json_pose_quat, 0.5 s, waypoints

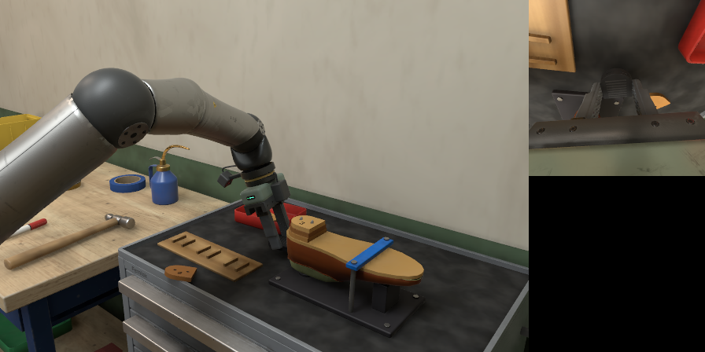R 646 -160 38, 9 -34 -94, 97 25 0, 42. Base. Camera -36 -702 455, 72 62 -31, 65 -76 0
{"arm": {"position": [0.646, -0.160, 0.038], "rotation": [0.143, 0.602, 0.778, -0.109], "gripper": 0.042}, "base": [0.000, 0.000, 0.000]}

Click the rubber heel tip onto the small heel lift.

{"arm": {"position": [0.637, -0.181, 0.137], "rotation": [0.131, 0.659, 0.731, -0.117], "gripper": 0.029}}
